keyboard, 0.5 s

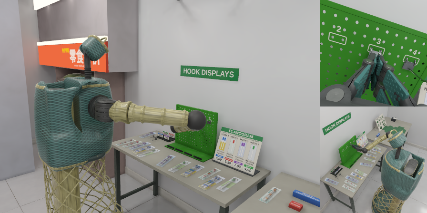R 300 524 1869, 74 -1 67, 67 0 -74, 2. Base. Camera 798, 0 21 98, 100 -2 0

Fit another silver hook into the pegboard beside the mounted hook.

> d5 f12 w5 i9 l9 x2
